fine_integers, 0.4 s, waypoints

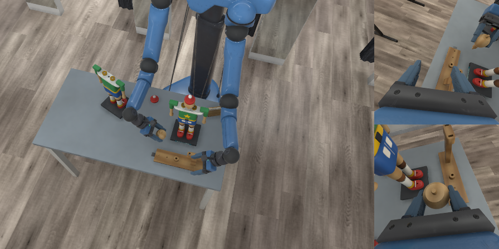R 607 83 142, -17 70 -69, 97 24 0, 56. L 695 327 207, 33 -64 -70, -89 -45 0, 75. Base. Camera 1176 459 1637, -42 -17 -89, -47 88 5
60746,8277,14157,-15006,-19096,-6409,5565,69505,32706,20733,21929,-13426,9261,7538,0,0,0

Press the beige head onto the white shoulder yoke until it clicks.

60716,8347,23866,-15006,-19100,-6419,4625,69420,32709,30452,21931,-13437,9268,7538,6,9,-2
